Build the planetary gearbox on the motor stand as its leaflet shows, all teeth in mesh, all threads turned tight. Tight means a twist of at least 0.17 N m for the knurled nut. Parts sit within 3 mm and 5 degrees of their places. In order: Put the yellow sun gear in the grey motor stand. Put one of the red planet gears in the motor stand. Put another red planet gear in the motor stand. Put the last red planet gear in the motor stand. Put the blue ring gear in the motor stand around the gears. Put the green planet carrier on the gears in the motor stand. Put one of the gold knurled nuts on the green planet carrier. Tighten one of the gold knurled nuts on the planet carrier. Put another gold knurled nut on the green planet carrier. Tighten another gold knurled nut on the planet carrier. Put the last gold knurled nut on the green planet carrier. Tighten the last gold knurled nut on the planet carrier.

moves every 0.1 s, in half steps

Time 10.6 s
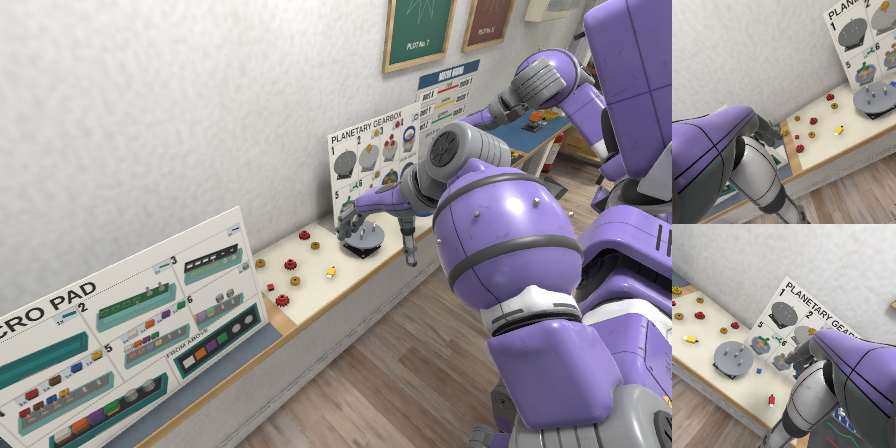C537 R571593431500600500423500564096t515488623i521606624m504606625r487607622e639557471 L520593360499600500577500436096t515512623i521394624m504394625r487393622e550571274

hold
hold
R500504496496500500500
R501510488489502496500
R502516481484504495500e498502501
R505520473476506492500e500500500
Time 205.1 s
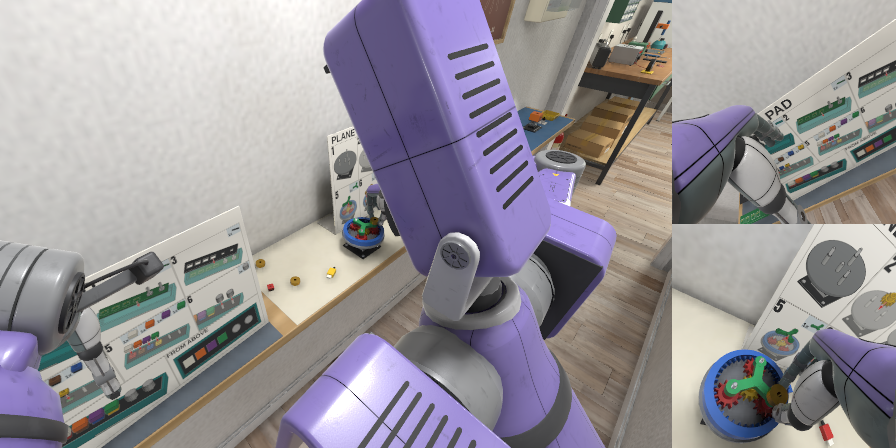C537 R530643444500600500451500587010t510530624i516565626m507544565r490541557e618591415 L431593307500600500576500435096t515512623i521394624m504394625r487393622e460571221

Rt501498500i500501500
Rt502494500i500505500m500500501r500500501
Rt503492500i499507500m500500505r500499504
Rt503494500i499506500m500500506r500499506
Rt503497500i499501500m500500506r500499506
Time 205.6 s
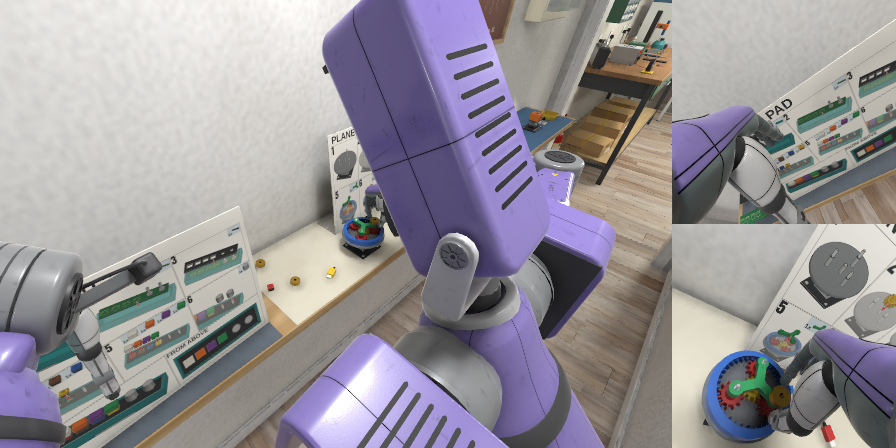C537 R530643444500600500451500587021t513522624i515572626m507543569r490540561e618591415 L431593307500600500576500435096t515512623i521394624m504394625r487393622e460571221

R500494500t502498500i500501500m500500505r500500504
R496476497r500501503
R488456490500498500500i500501500
R462450472500494500500r500500501
R434456452500490500500
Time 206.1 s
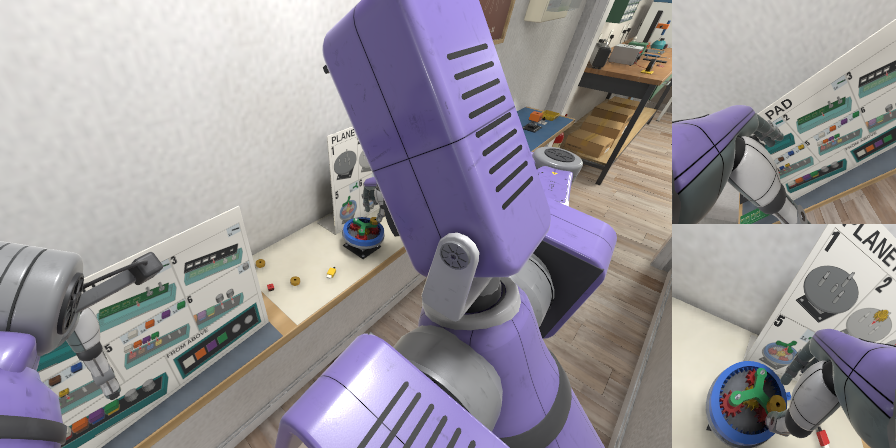C537 R526635441500600500449500586023t515520624i515573626m507543574r490540566e615589417 L431593307499600500576500435096t515512623i521394624m504394625r487393622e460571221

R410474435500488500500e416476546
R400492424499486498500
R397498422500484500500
R397502422500484500500
R398502423500486500500e376482519
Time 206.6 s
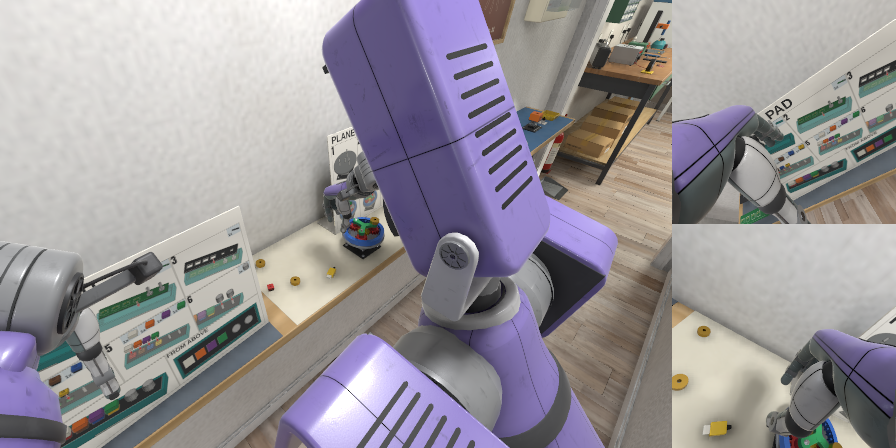C537 R500632422500600500438500579023t515520624i515573626m507543574r490540566e587584427 L431593307499600500576500435096t515512623i521394624m504394625r487393622e460570221

R400508424500486500500e380486510
R411528432500484500500e391502500
R428550444500486500500e414520498
R451566464e440530496
R472578480499498503500e462538494
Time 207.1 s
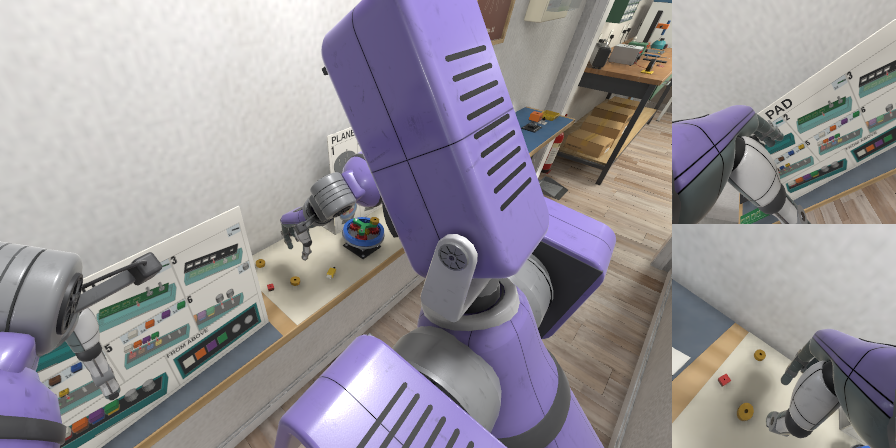C537 R479641406501600500430501571023t515520624i515573626m507543574r490540566e561586428 L431593307500600500576500435096t515512623i521394624m504394625r487393622e460571221

R489568492
R499550498
R503526501
hold
hold
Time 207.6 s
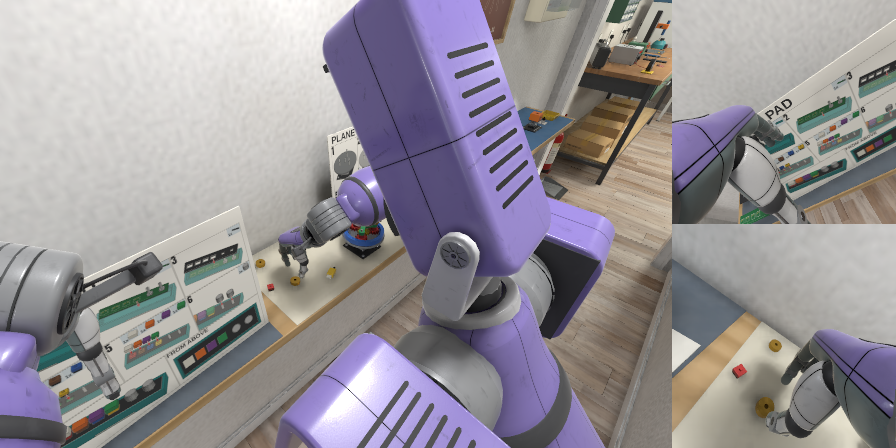C537 R478652405500600500430500571023t515520624i515573626m507543574r490540566e559592427 L431593307500600500576500435096t515512623i521394624m504394625r487393622e460571221

R500516500
R500532500
R500540500
R500538500
R502528499
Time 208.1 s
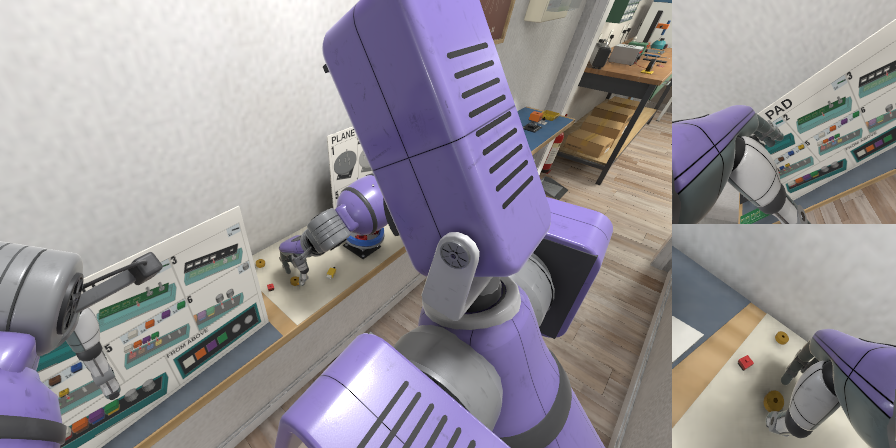C537 R478660405500600500430500571023t515520624i515573626m507543574r490540566e558596427 L431593307500600500576500435096t515512623i521394624m504394625r487393622e460571221

R500518500e497504499
R500510500e498496501
Re497500499
hold
hold
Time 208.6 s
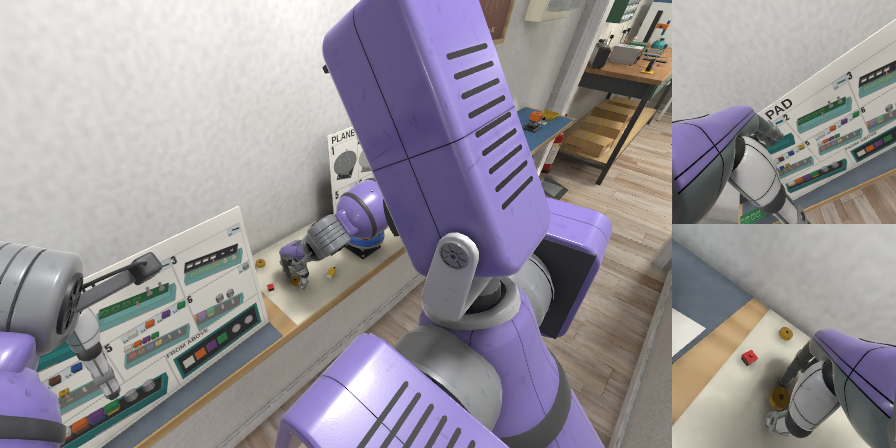C537 R478662405500600500430500571023t515520624i515573626m507543574r490540566e558597427 L431593307500600500576500435096t515512623i521394624m504394625r487393622e460571221

Rt500502501i500496500
Rt500504501i500494500
Rt500505500i500494500
Rt500506500i500494500
Rt500506500i500494500
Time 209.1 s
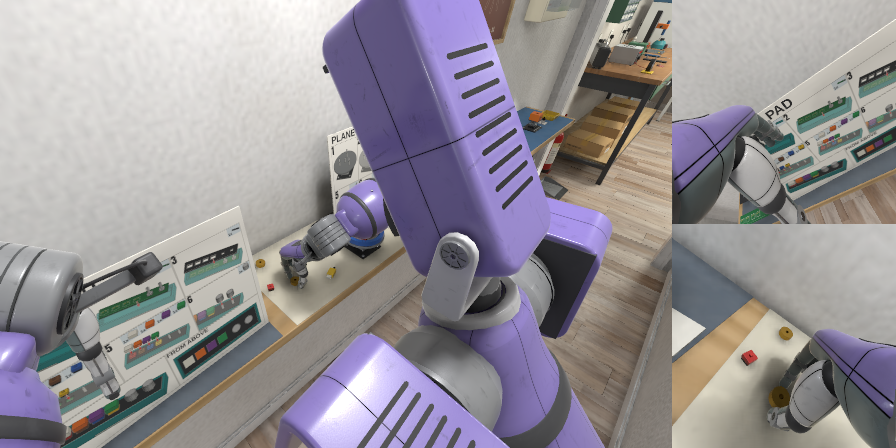C537 R478662405500600500430500571014t515526625i515566626m507543574r490540566e558597427 L431593307500600500576500435096t515512623i521394624m504394625r487393622e460571221

Rt500505500i500494500
Ri500498500
Rt501505498i501494498
Rt501509497i502490497m500500498r500500498
Rt501512497i502487496m500500497r500500497
Rt501512497
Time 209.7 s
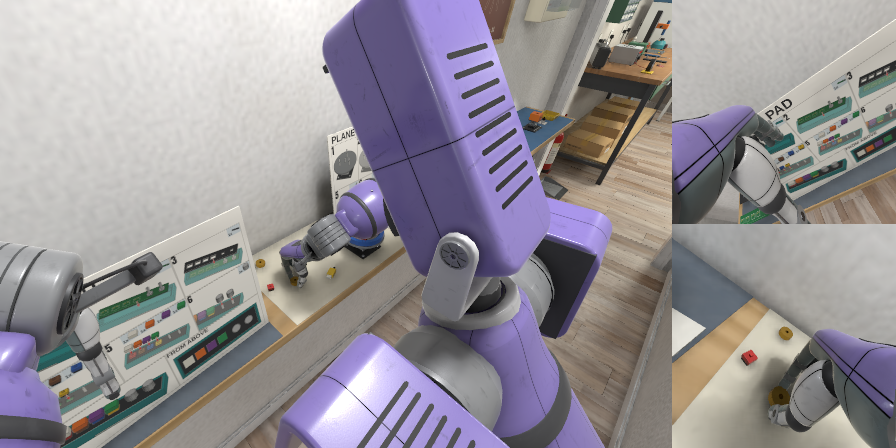C537 R478662405500600500430500571011t515528624i516563626m507544572r490540564e558597427 L431593307500600500576500435096t515512623i521394624m504394625r487393622e460571221

Rt501512497m500500497r500500497
Rm500500497r500500497
Rm500500497
Rm500500497r500500497
R500496500
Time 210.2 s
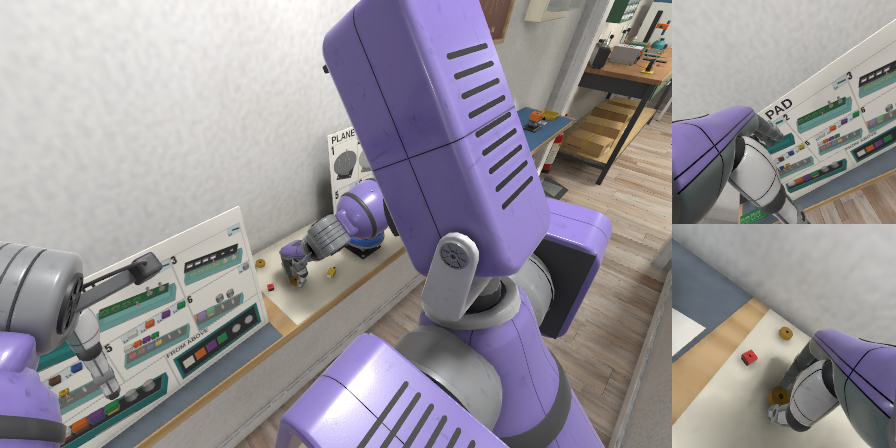C537 R478662405500600500430500571010t515528624i516563626m507544567r490540560e558597427 L431593307500600500576500435096t515512623i521394624m504394625r487393622e460571221

R500476500m500500497r500501497
R500452500
R500426500m500500497r500501498
R504408503e511450504
R514406511e524446504
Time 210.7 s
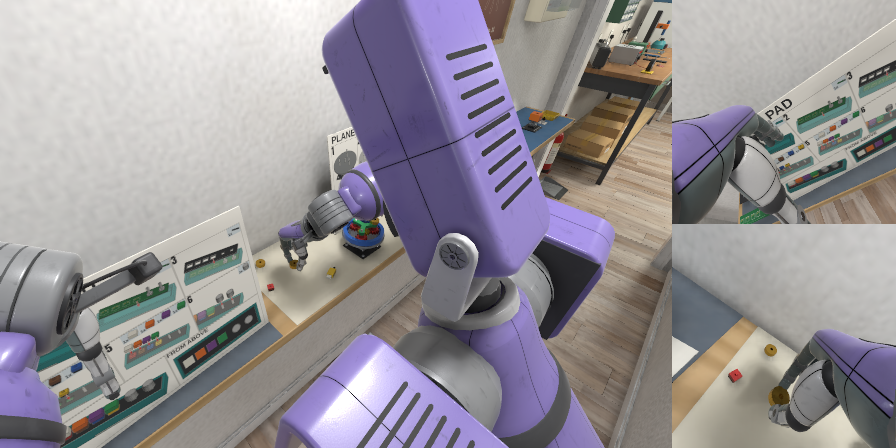C537 R478645405500600500430500571010t515528624i516563626m507544564r490541557e560590428 L431594307500600500576500435096t515512623i521394624m504394625r487393622e460571221

R527412518500494500500m500501499r499501499e547454506
R531436523500468500500
R531464523499442498500
R535478525499428498500
R538486528500424500500
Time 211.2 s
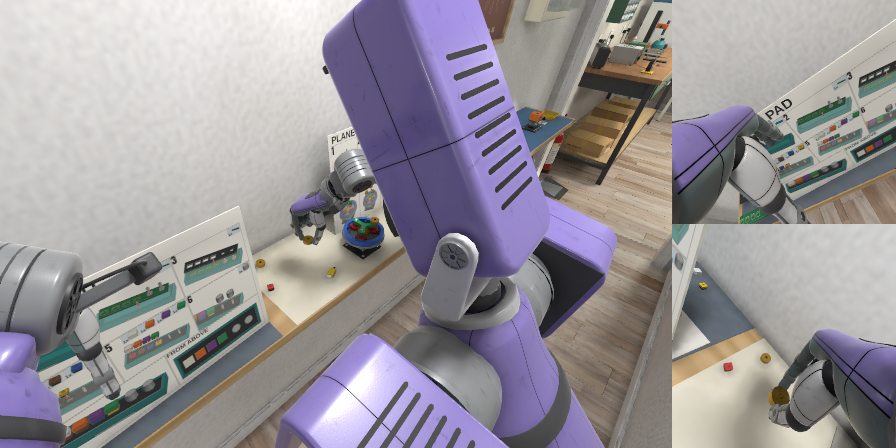C537 R487632411501600500406501535011t515528624i516563626m507545563r489542556e579584429 L431593307500600500576500435096t515512623i521394624m504394625r487393622e460571221

R542492531500424500500
R545496533498426501500
R549498536498426501500
R550502538500426500500e534504492
R549502536500428500500
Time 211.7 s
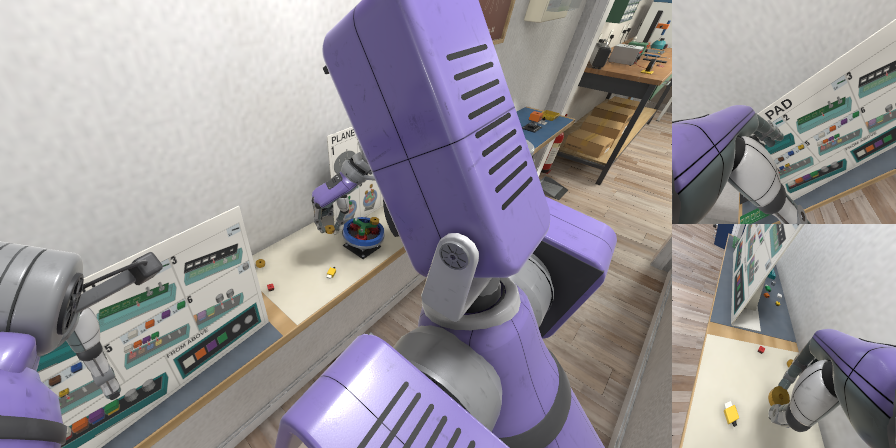C537 R499632419500600500404500474011t515528624i516563626m507545563r489542556e595587426 L431593307500600500576500435096t515512623i521394624m504394625r487393622e460571221

R549500536499426498500
R549502536499424498500
R551502535499422498500
R550504533499426498500
R545506533499428498500e460498509
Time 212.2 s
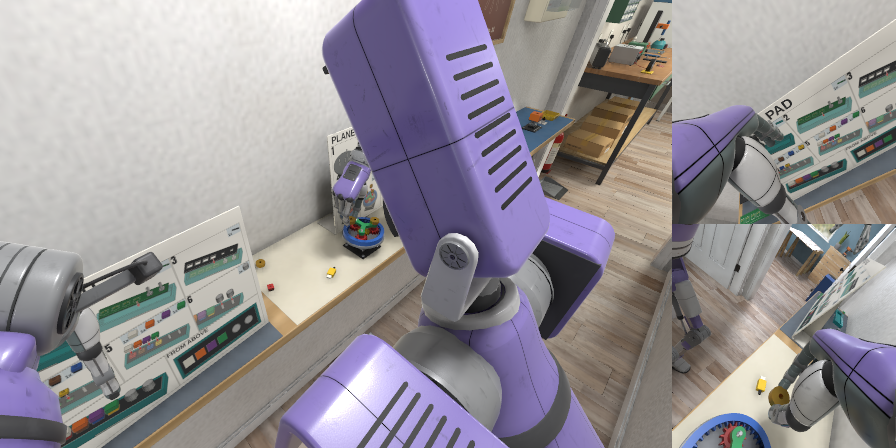C537 R513632429499600500448499415011t515528624i516563626m507545563r489542556e592589427 L431593307500600500576500435096t515512623i521394624m504394625r487393622e460571221

R542512531501430497500e461498508
R535520525501438497500e463502507
R526532516500462496500
R516536510
R509530505
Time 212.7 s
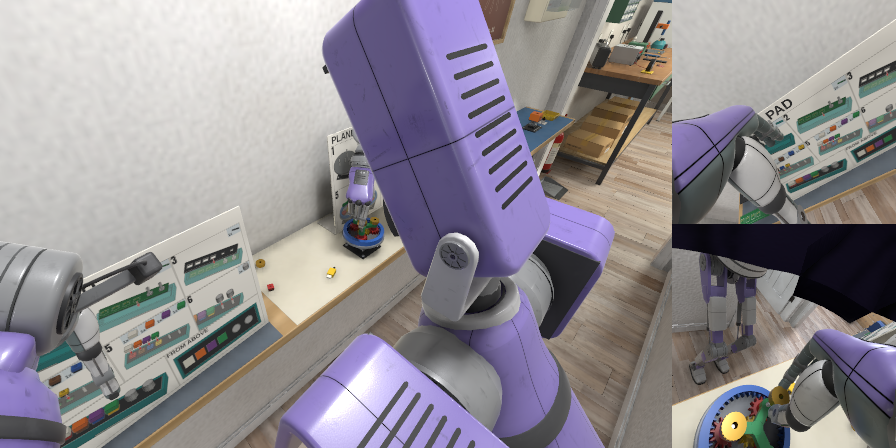C537 R520638434500600499482499402011t515528624i516563626m507545563r489542556e586590428 L431593307499600500576500435096t515512623i521394624m504394625r487393622e460571221

hold
R500500500502500499500
hold
R500500500
R500504500
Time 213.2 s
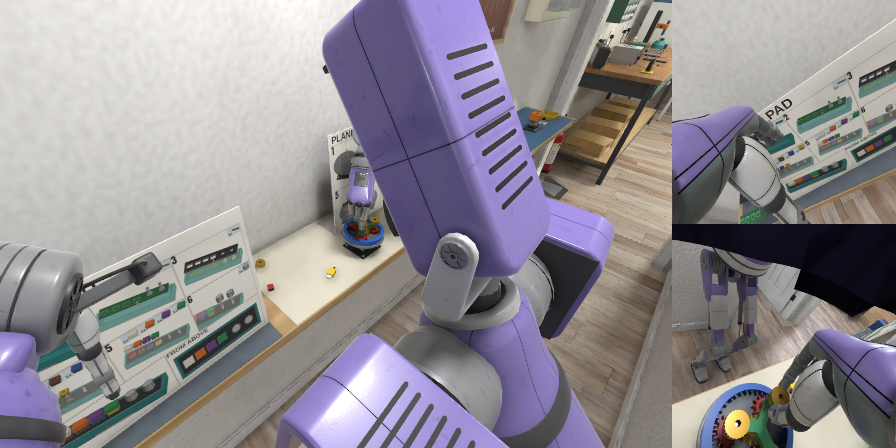C537 R520639435500600500482500402011t515528624i516563626m507545563r489542556e586590428 L431593307500600500576500435096t515512623i521394624m504394625r487393622e460571221

R499508498
R499508498
R499508498
R499510498
R500510500
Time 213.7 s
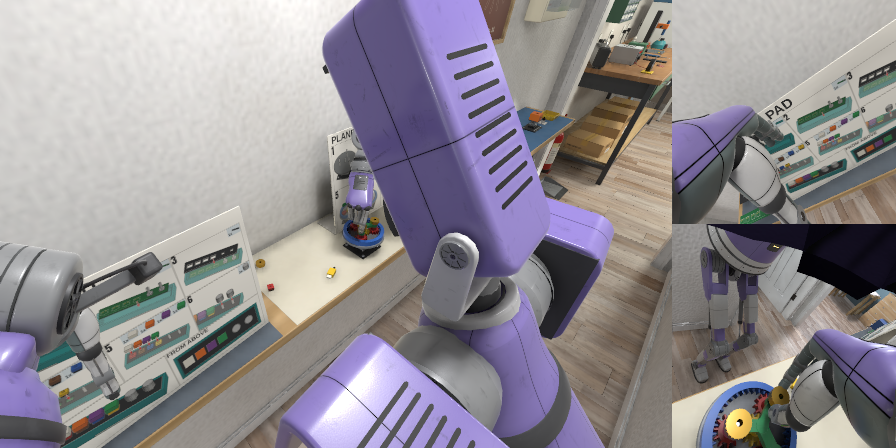C537 R520641434500600500482500402011t515528624i516563626m507545563r489542556e586591428 L431593307500600500576500435096t515512623i521394624m504394625r487393622e460571221

hold
R500500500503500501500
hold
R500500500500500500500
hold
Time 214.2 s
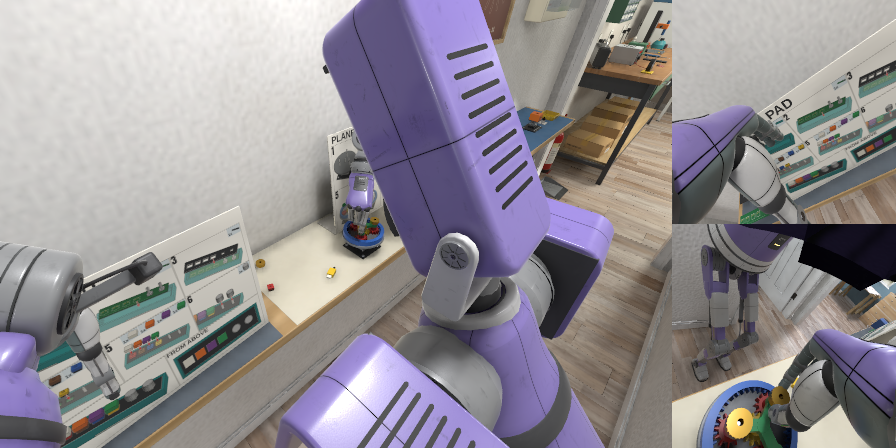C537 R520642434500600501482501402011t515528624i516563626m507545563r489542556e586591428 L431593307500600500576500435096t515512623i521394624m504394625r487393622e460571221

R500500500500502500500t502513497i502486496r500501500
R500500500500518500500t502514496i502485495
R500500500500540500500t502515496
R501502502500568500500
R501502502500592500500
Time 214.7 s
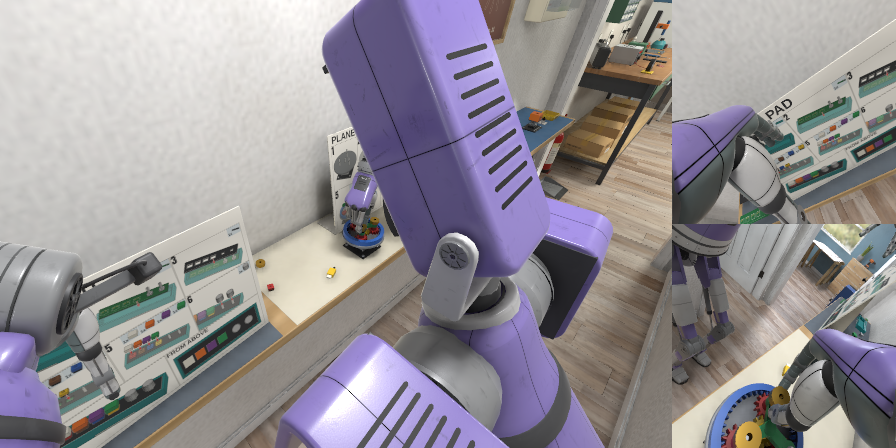C537 R520642434501600501446501416010t515528624i515563625m507545563r489543556e593592426 L431593307500600500576500435096t515512623i521394624m504394625r487393622e460571221

R501500502500604500500
R501500502501604502500
R501502502501602502500
R503500501501598502500
R503500501499594503500
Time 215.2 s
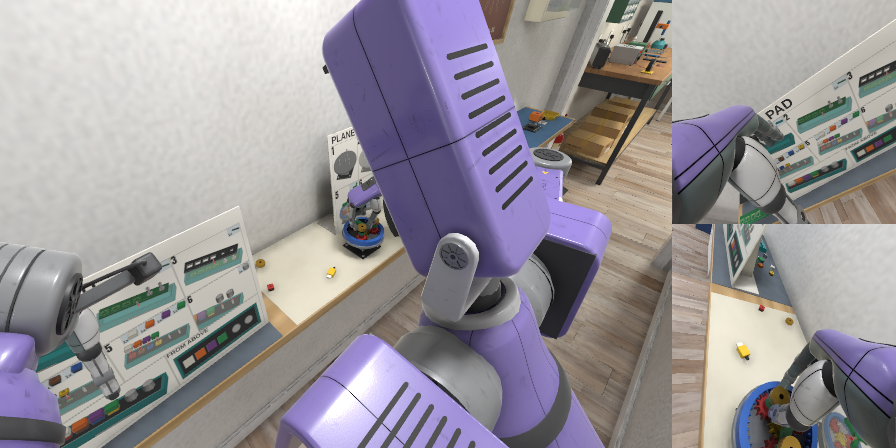C537 R520642434501600500400501493010t515529624i515563625m507545563r489543556e613591418 L431593307500600500576500435096t515512623i521394624m504394625r487393622e460571221

R500502500499590503500
R500502500500590500500
R502500499500592500500
R502502499500592500500
R500502500501600497500e453498527 Le500502500
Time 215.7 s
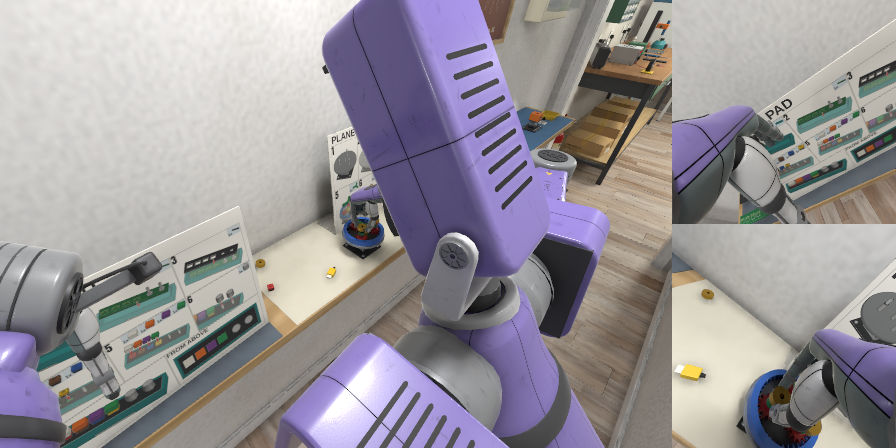C537 R520642435500600499429501570010t514529624i515563625m507545563r489543556e615591417 L431593307500600500576500435096t515512623i521394624m504394625r487393622e460571221

R500502500501604497500
R500500500502608499500
R502502499502610499500
R502502499501606497500e396498533
R500502500500606496500
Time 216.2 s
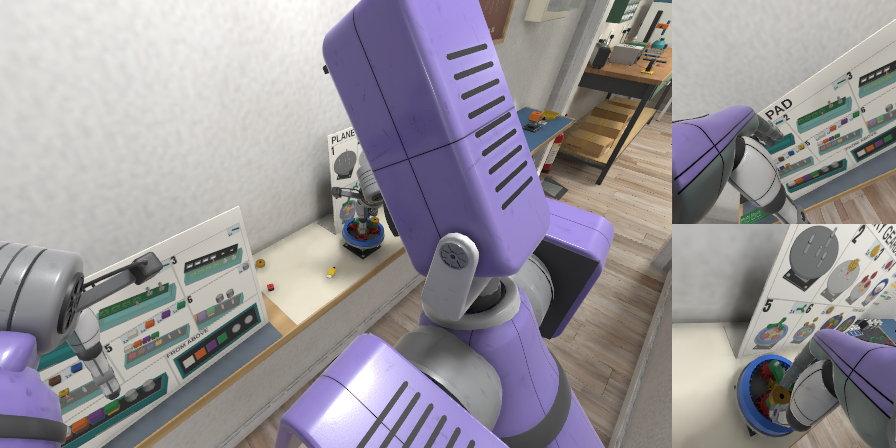C537 R521642435499600499519501598010t514529624i515563625m507545563r489543556e593591427 L431593307499600500576500435096t515512623i521394624m504394625r487393622e460571221

R499500498500606496500e402478517
R499502498499608498500e411452508
R499500498501606497500e425440501
R501500497500598496500e431448496
R499500498500558496500
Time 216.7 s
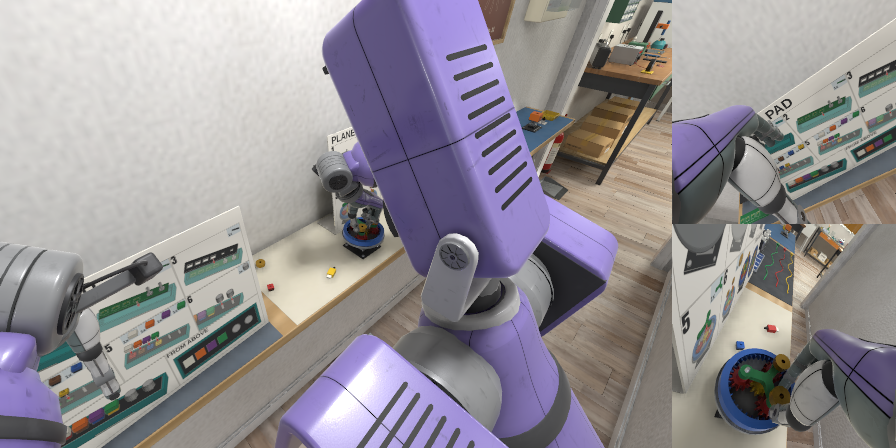C537 R521642434499600500589501545010t515529624i515563625m507545563r489543556e571581428 L431593307500600500576500435096t515512623i521394624m504394625r487393622e460571221

R500500500499522498500e486486498
R500500500
hold
R500500500500498500500t502510497i501489497
R500500500500494500500t501503499i501497499
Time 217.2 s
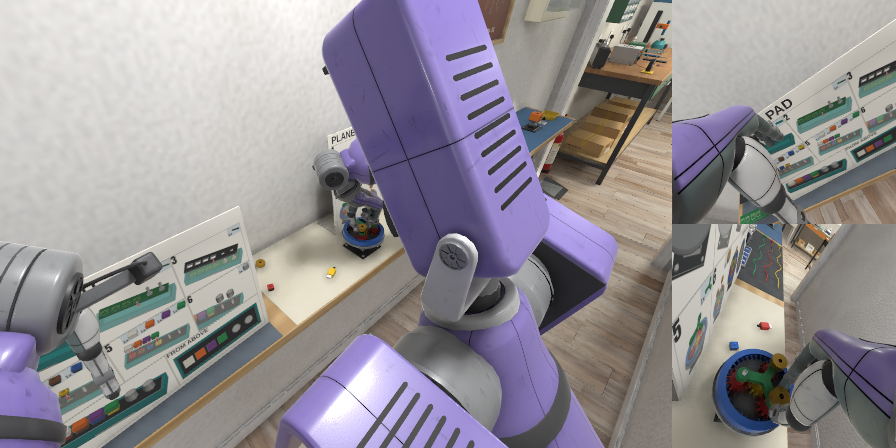C537 R521642434499600500591501542011t515528624i515563625m507545563r489543556e570579428 L431593307500600500576500435096t515512623i521394624m504394625r487393622e460571221

R500500500500484500500t500499500i500501500e504488500
R499500498500468500500t500499500i500501500e508472494
R500500500500450500500t500498500i500502500e517466494
R500502500500422500500t500498500i500502500
R500500500500400500500t500496500i500504500m500500502r500499502
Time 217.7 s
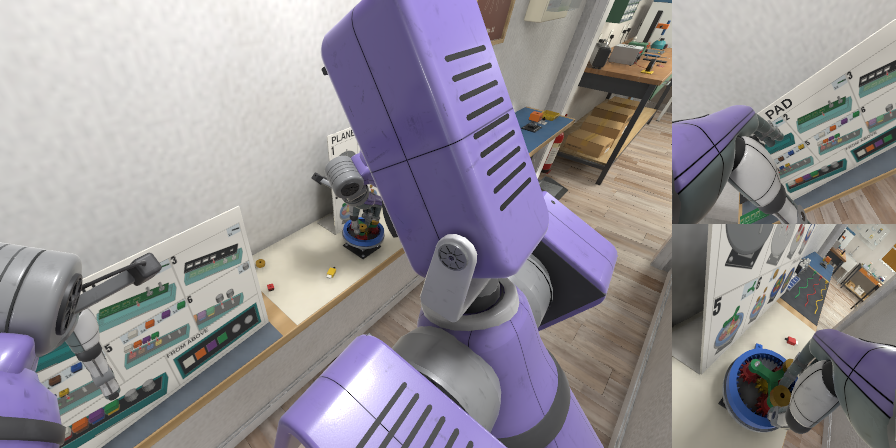C537 R521642434500600499560501580015t515526624i515567626m507545563r489543556e574574427 L431593307500600500576500435096t515512623i521394624m504394625r487393622e460571221

R500498500500388500500t500497500m500499506r500499505
R500500500500386500500t500498500m499498507
R500500500501384502500m499499507r500499505
R502500499501388502500m500500502r501499505
R502498499501390502500m500500502
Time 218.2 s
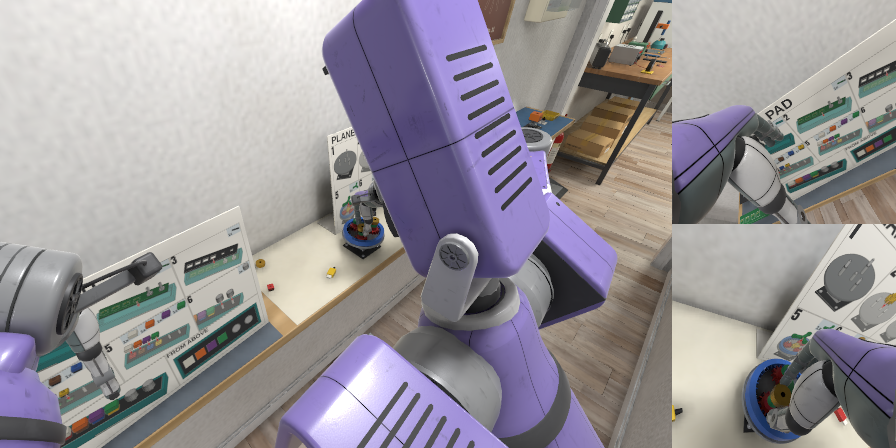C537 R521642434501600499459501591018t515523624i515570626m506543571r490541564e602582423 L431593307500600500576500435096t515512623i521394624m504394625r487393622e460571221

R501498502501392502500m500500502r500499503
R501500502499400503500r500499502
R500500504499408503500m500500502
R500498504499412503500m500501502
R501500502498412501500
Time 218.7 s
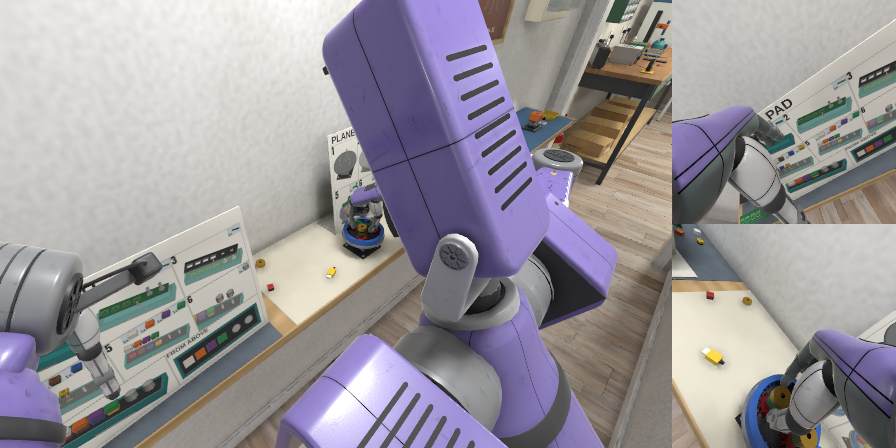C537 R521642434501600501404501526018t515523624i515570626m506543574r490540566e617590416 L431593307500600500576500435096t515512623i521394624m504394625r487393622e460571221

R501500502498412501500
R499500503498408501500
R499500503498406501500
R498500501500402500500e436474534
R498498501500392500500
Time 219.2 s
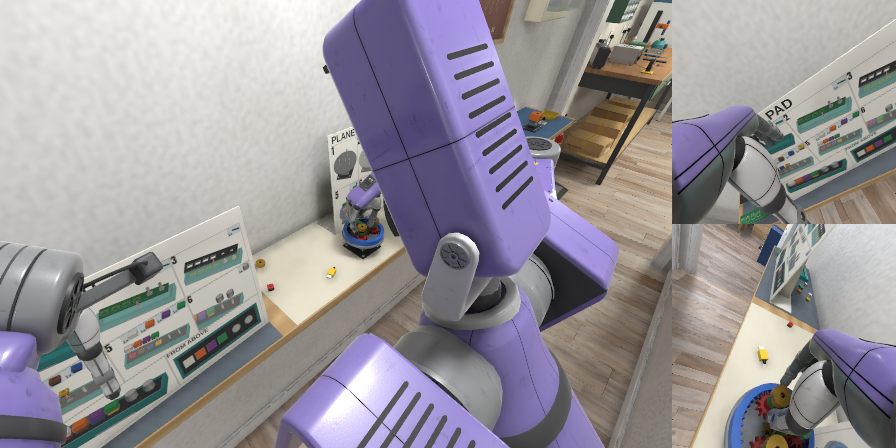C537 R521642434500600500413500450019t515523624i515570626m506544574r490540566e607586421 L431593307499600500576500435096t515512623i521394624m504394625r487393622e460571221

R498500501500388500500e402474537
R499502498500386500500
R499498498500404500500
R500500500499450498500
hold
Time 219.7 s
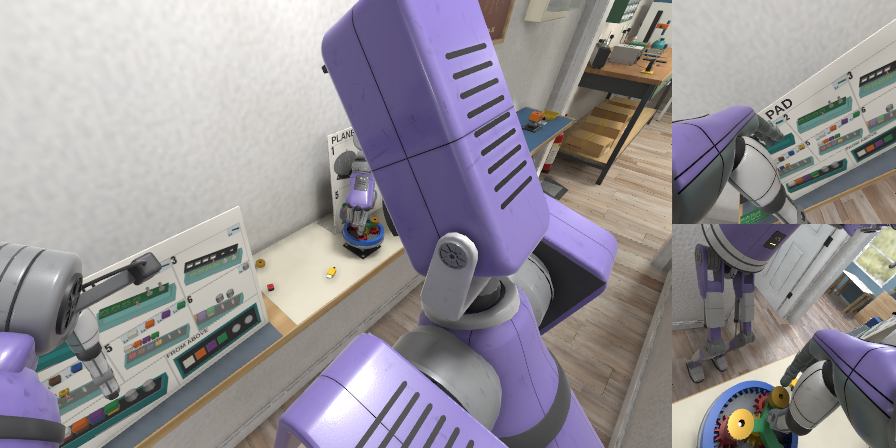C537 R520642434499600499479499402019t515523624i515570626m506544574r490540566e586583428 L431593307500600500576500435096t515512623i521394624m504394625r487393622e460571221

hold
R500500500
Rt500505500i500494500
hold
Ri500494500
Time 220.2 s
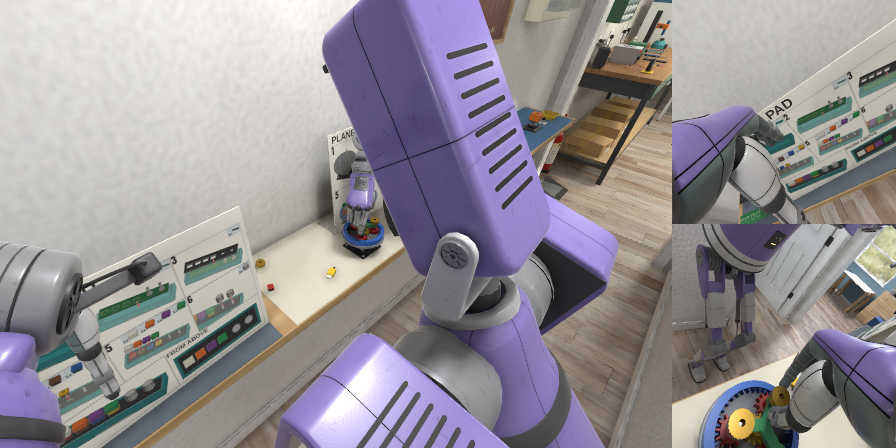C537 R520642434500600500479500402013t515527624i515566626m506544574r490540566e586583428 L431593307500600500576500435096t515512623i521394624m504394625r487393622e460571221

Rt500504500i500494500
Rt500502500i500495499
Rt501507498i501491497m500500498r500500498
Rt501513496i502486495m500500497r500500497
Rt502514496i503485495
R501500502500520500500t501514496m500500497r500500497e519494497
R501500502500562500500m500500497r500500497
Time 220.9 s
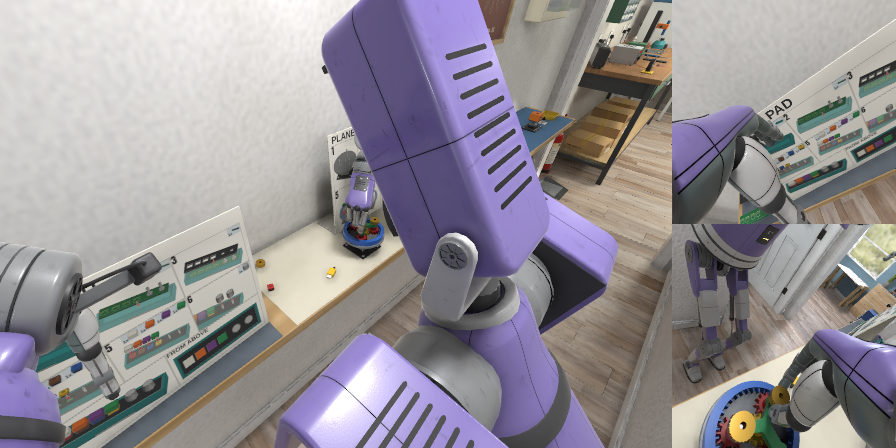C537 R520642434500600500468500405010t514529624i516563626m506544571r490540562e587582427 L431594307500600500576500435096t515512623i521394624m504394625r487393622e460571221

R503500501500596500500i502485495m500500497
R503500501500610500500t502513496m500500497r500500497
R501500502500608500500
R501500502500604500500t504513497m500500497r500501497
R503500501501600502500
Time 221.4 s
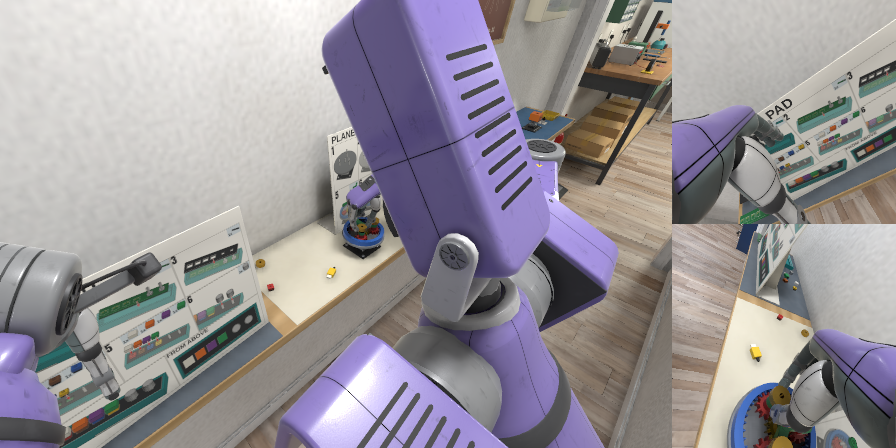C537 R520642434501600500404501472010t514529624i516564625m507544566r490541558e609587420 L431593307500600500576500435096t515512623i521394624m504394625r487393622e460571221

R502500499501596502500t504513497m500500497r500501498
R502500499501592502500
R502500499500586500500
R502500499500588500500m500501498r500501499
R502500499501592502500
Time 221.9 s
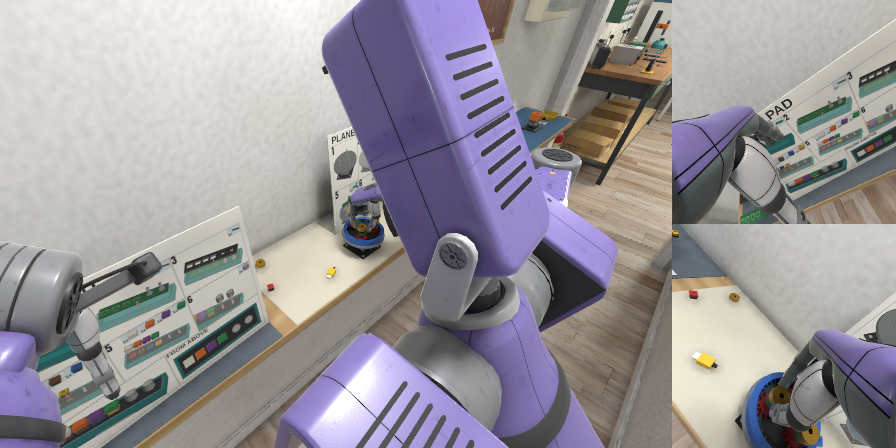C537 R521642435501600499414501552010t514529624i516564625m507545563r490542556e617590416 L431593307500600500576500435096t515512623i521394624m504394625r487393622e460571221

R500500500501598502500
R499500498500604500500e434472537
R499500498500608500500
R499500498502608499500e392460540 Le500502500
R499500498501610497500e378456533
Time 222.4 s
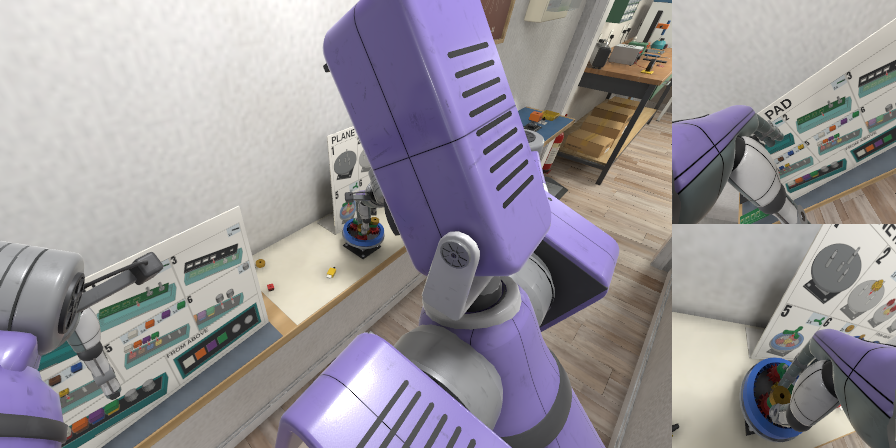C537 R521642435499600499493501600010t514529624i516564625m507545562r490542556e599583424 L431594307500600500576500435096t515512623i521394624m504394625r487393622e460571221

R500500500501612497500
R500500500501614497500t505513496r500501500e389480515
R499500498501610497500e402482506
R499500498501610497500e414472498
R497500499499600498500e429466492
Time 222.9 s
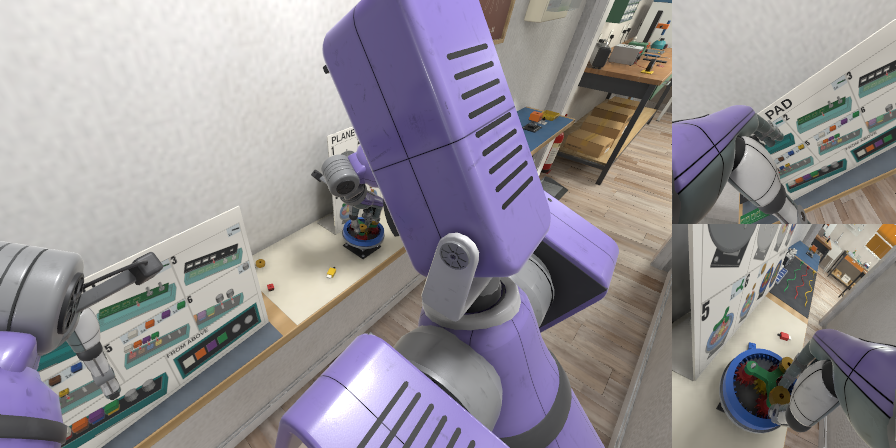C537 R521642434499600500581501559010t515529624i516563625m507545562r490543556e573576428 L431593307499600500576500435096t515512623i521394624m504394625r487393622e460571221

R497498499499562498500
R498498501502524499500
Re495494498
R498500501500500500500
hold
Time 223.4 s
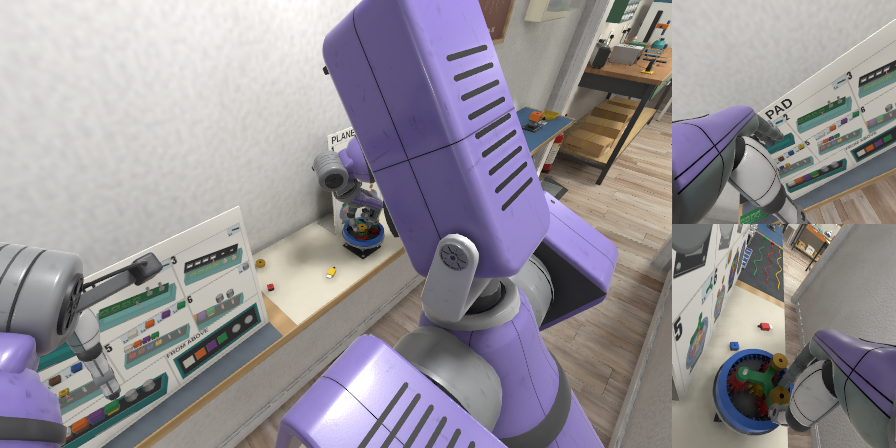C537 R521642434500600500590500543010t515529624i516564625m507545562r490543556e568573427 L431593307500600500576500435096t515512623i521394624m504394625r487393622e460571221

hold
R498500501500494500500t502510498i501489497
R498500501500486500500t501503499i500497499
R498500501500470500500t500499500i500501500
R500500500500452500500t500499500
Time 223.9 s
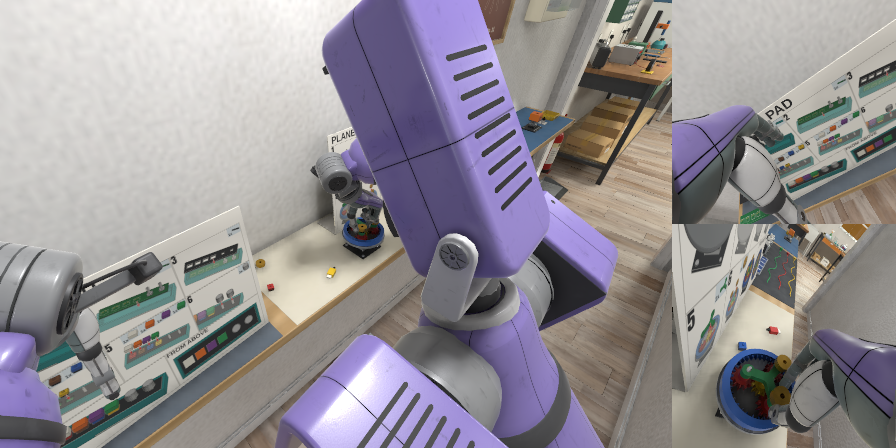C537 R520642435500600500582500557012t515528624i515566626m507545562r490543556e569573427 L431593307500600500576500435096t515512623i521394624m504394625r487393622e460571221

R500500500500424500500t500498500i500501500e542494499
R500500500500400500500t500497500i500502500
R502500499500388500500t500497500i500503500
R501500497500384500500i500503500m500499502r500499501
R499500498498388501500m500499506r500499505e619556484
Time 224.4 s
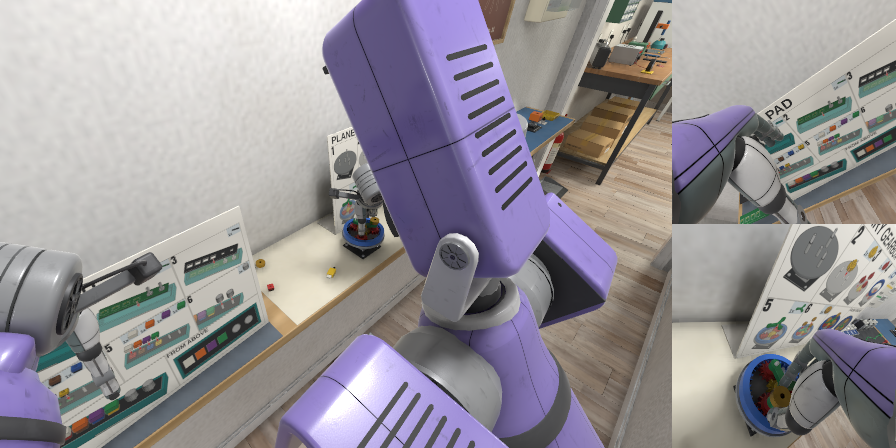C537 R520642434500600499501501600017t515525624i515569626m507544563r490543557e589575426 L431593307500600500576500435096t515512623i521394624m504394625r487393622e460571221

R500500500498388501500m500498507r500497507
R504500503501388502500m500499507r500498507
R503500501501390502500m500500506r500499505
R503500501499400503500r500500503
R501500502499408503500
